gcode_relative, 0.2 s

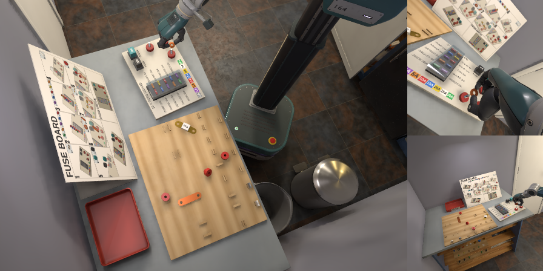R 186 -484 82, 1 -1 -100, 74 -67 1, 8, tips 18 31 106, 18 62 108, 6 45 64, -10 43 57, -22 41 52. Base. Camera 796 -244 1045, -32 -2 -95, -31 95 8

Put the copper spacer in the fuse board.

G91 G1 X-1.9 Y-1.8 Z-13.9 A0.0 B0.0 C-0.5 S0.0
